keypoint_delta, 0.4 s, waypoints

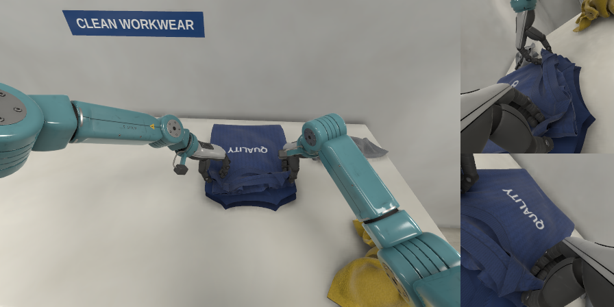R 177 484 455, 1 99 -15, -9 15 98, 28, tips 15 27 124, 20 70 125, 4 69 125. L -44 484 447, 5 100 0, -86 4 -50, 27, tips 15 -27 125, 21 -67 125, 5 -70 126. Base. Head 0 41. Camera 1351, 0 66 75, 100 0 0

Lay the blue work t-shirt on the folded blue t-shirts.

R502500485501502499498500521t500494500i500506500m500506500 L492500494494500498504500504t500505500i500496500m500498500 B500500500
